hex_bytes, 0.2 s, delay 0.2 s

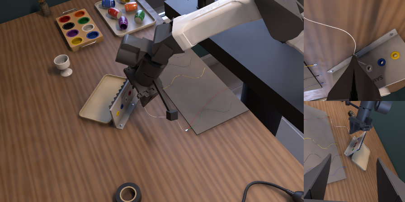R 33 534 926, -29 31 -91, -80 -60 5, 75. L -93 701 610, -39 88 28, -80 -18 -57, 0. Camera 1547, -7 75 66, 100 10 0

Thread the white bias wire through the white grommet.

8008008008008008000007EE8127FA7F37F4804FFF
